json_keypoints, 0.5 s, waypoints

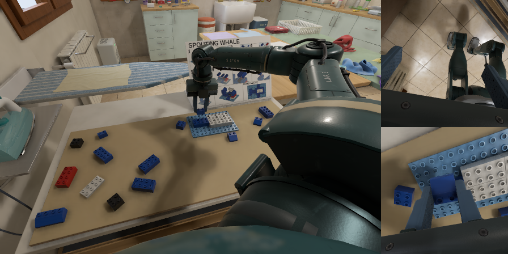R 454 -482 902, 1 1 -100, -61 -79 -1, 30. L 301 282 1126, 0 0 -100, 0 -100 0, 110. Base. Head -45 43. Camera 88 -59 1313, 52 -52 -68, -71 -71 0
{"right": {"points": [452.8, -482.8, 1021.8, 469.0, -462.2, 902.1, 438.2, -502.1, 901.6]}, "left": {"points": [300.5, 281.8, 1245.8, 300.6, 216.7, 1125.9, 300.6, 346.7, 1125.8]}, "base": [0.0, 0.0, 0.000], "head": [-0.787, 0.743]}

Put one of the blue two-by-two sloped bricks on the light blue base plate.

{"right": {"points": [441.7, -545.7, 1010.2, 453.2, -528.7, 890.3, 432.3, -562.2, 890.1]}, "left": {"points": [300.6, 281.9, 1245.3, 300.6, 216.9, 1125.3, 300.6, 346.9, 1125.3]}, "base": [0.2, 0.0, 0.000]}
